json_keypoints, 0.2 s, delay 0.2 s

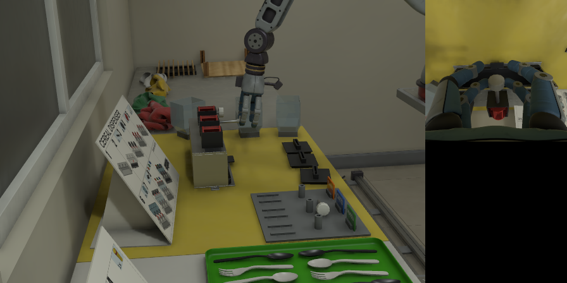R 769 -177 146, 16 -1 -99, 3 100 0, 40, tips 18 -28 147, 18 28 146, -18 21 146, -18 -21 146. Base. Camera 973 1463 649, -5 -94 -33, -100 7 -4
{"arm": {"points": [749.8, -176.6, 264.6, 768.1, -207.5, 146.2, 769.8, -147.3, 146.1], "thumb": [18.4, -28.1, 146.5], "index": [18.4, 28.2, 146.3], "middle": [-18.4, 21.4, 145.8], "ring": [-18.4, -20.8, 145.5]}, "base": [0.0, 0.0, 0.000]}

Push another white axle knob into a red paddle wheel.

{"arm": {"points": [788.5, -176.6, 264.1, 807.0, -207.7, 145.8, 808.7, -147.2, 145.6], "thumb": [18.4, -28.1, 146.2], "index": [18.4, 28.0, 146.3], "middle": [-18.4, 9.9, 142.1], "ring": [-18.4, -9.3, 141.7]}, "base": [0.0, -0.2, 0.000]}
